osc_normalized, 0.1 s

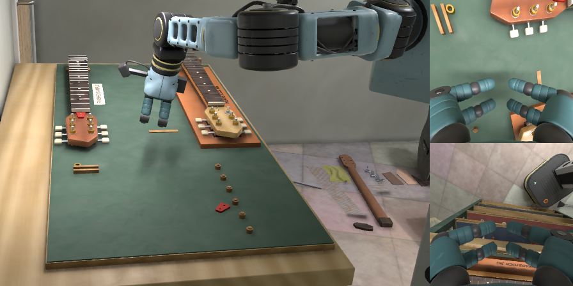R 474 -264 103, 0 0 -100, -78 63 0, 13, tips 19 -15 109, 19 15 109, -19 14 109, -19 -14 109. L 499 335 83, 25 -5 -97, 50 -85 17, 17, tips 19 17 109, 19 -16 109, -19 -16 109, -19 16 109. Base. Camera -195 1331 574, 44 -81 -40, -86 -50 7

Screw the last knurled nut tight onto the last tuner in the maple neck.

[0.000, 0.000, 0.000, 0.000, 0.000, 0.000, 0.77, 0.000, 0.000, 0.000, 0.000, 0.000, 0.000, 0.000, 0.000, 0.000, 0.000, 0.000, 0.000, 0.049, 0.070, -0.006, -0.102, 0.023, 0.257, 0.70, 0.000, 0.000, 0.000, 0.000, 0.000, 0.000, 0.000, 0.000, 0.000, 0.000, 0.000, 0.000, 0.000, 0.000, 0.000]
